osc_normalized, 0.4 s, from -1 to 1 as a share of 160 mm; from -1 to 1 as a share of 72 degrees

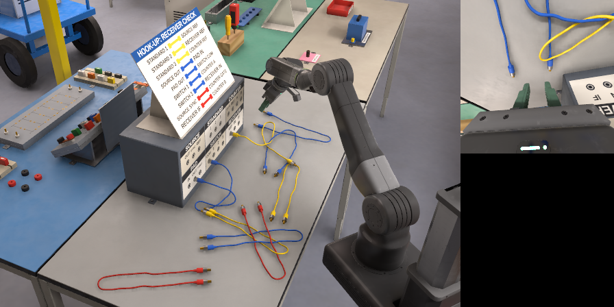R 837 -31 81, 39 26 -89, -54 84 1, 30. Camera -656 863 1136, 72 -36 -60, -44 -90 0

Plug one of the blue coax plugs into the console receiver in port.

[0.198, -0.310, -0.152, 0.001, 0.000, -0.082, 0.45]
